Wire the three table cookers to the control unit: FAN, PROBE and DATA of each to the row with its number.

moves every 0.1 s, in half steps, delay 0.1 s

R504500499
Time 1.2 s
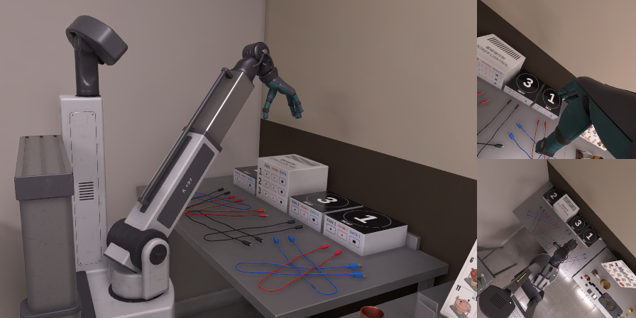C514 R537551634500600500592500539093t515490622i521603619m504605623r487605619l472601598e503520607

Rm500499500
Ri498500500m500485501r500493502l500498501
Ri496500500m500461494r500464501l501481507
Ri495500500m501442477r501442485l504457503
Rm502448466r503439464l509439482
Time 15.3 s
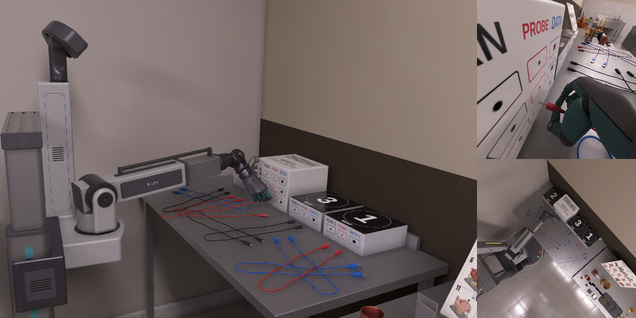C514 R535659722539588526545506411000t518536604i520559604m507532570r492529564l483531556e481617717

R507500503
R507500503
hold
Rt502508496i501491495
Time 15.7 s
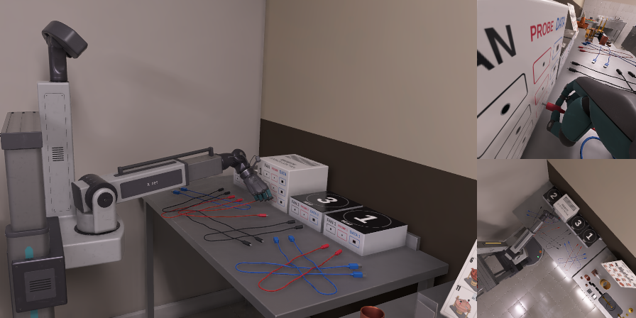C514 R536659722539588526545506411000t518536604i520559604m507532570r492529564l483531556e482617718

Rt502509495i501489493
Rt503511494i502488492
R504500499t503515491i503485490
R506500501t504520487i505481486
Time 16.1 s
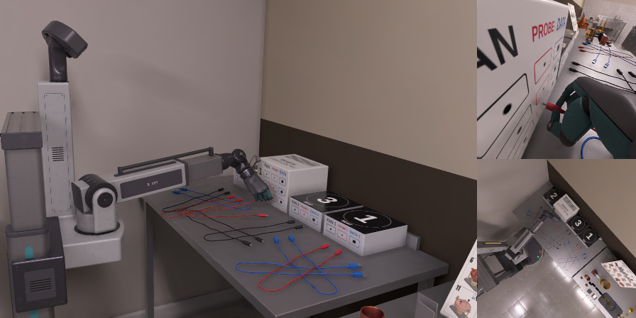C514 R537659722539588526545506411000t518536604i519559603m507532570r492529564l483531556e482617718

R509500502t504521486i505481485
R511502504t504522485i505480484
R511502504i505480485
R511500504
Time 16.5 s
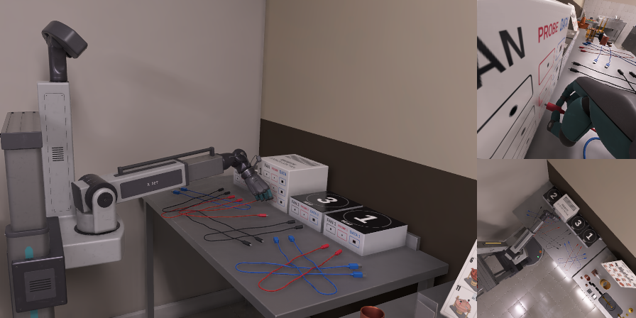C514 R538659723539588526545506411000t517536604i519558603m507532570r492529564l483531556e483617719

R511502504
R513502505
R516502507500498500500
R514504507
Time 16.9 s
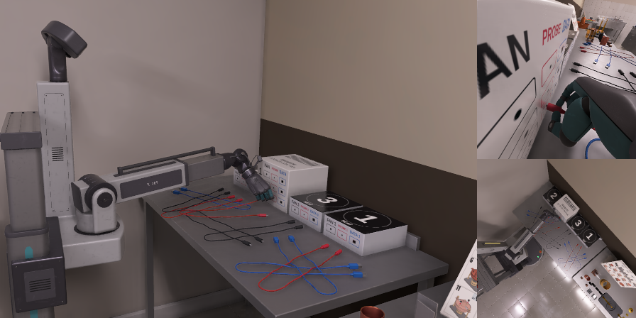C514 R538659723540588526545506411000t516536604i519558603m507532570r492529564l483531556e484617719

R512504508
hold
hold
R510502508
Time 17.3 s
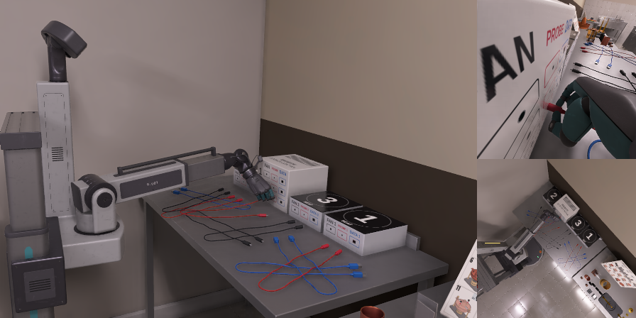C514 R539659724540588526546506411000t516537604i519558603m507532570r492529564l483531556e485617719

R510500508
hold
hold
R512500510
R514500509
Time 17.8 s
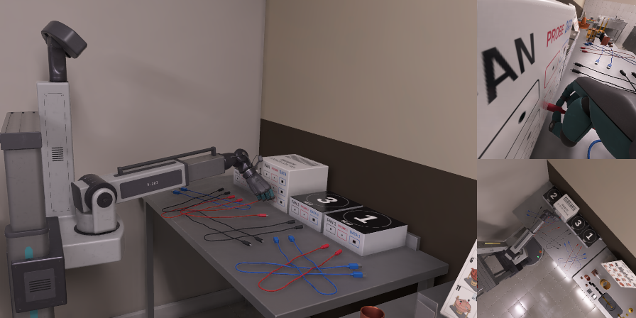C514 R539658724540588526546506411000t515537604i519558603m507532570r492529564l483531556e485617719

hold
R512500510
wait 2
R508500507t507521484
R502500502t505517489i503485489r500500499
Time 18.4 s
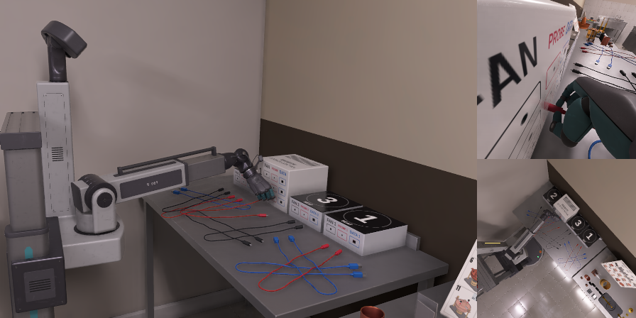C514 R540658724540588526546506411000t514537604i519558603m507532570r492529564l483531556e485617720

R500500502t501506497i501494497
R500500502t499500500i500501500r499500500
Rt500499500r499500500
R500500500t500499500r500500499
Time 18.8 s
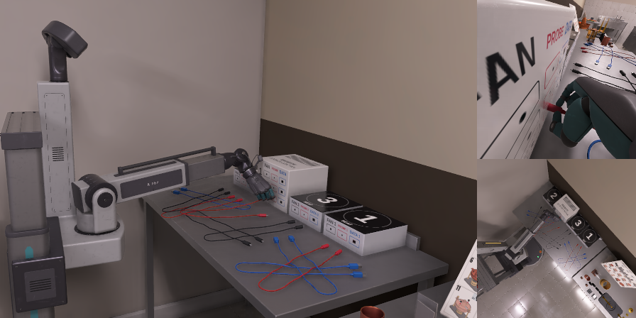C514 R539658724540588526546506411000t514537605i519560604m507532570r492529564l483531556e484617719

R495492497t500498500i500499500r500500499
R489484494t500496500i500501500
R478474492t501493499i499506501m500500503r500500503l500500503
R465470491500496500500t502494500i499507501m500501507l500500505
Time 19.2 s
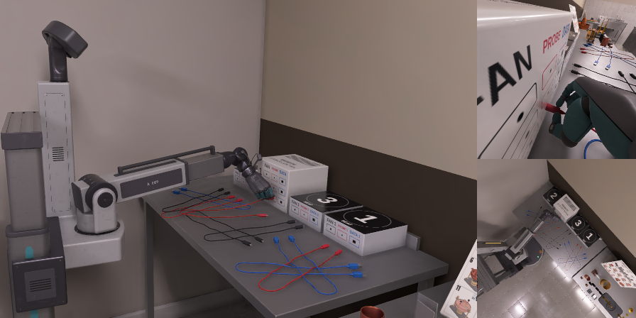C514 R538656723539588526546506411000t514534605i519560604m507532570r492529564l483531556e483615719

R447480499498486502500t503496500m500502509r499501509l500501510
R429496511497476505500m500502509r499501506l500501506
R416504518497470505500m499503509
R408504520497468505500m500501503r500501503l500500505
